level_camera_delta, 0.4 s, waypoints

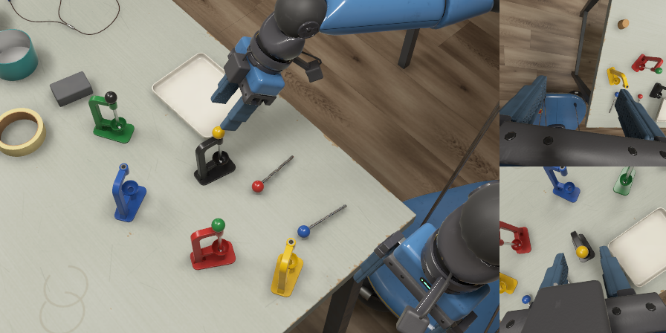R -45 913 672, -50 85 -14, -30 -2 95, 46. L 167 781 290, -26 96 1, -64 -19 75, 94. Camera 1076, -1 85 53, 100 1 0

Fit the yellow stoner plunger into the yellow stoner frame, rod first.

R499504497499501500500 L500500500
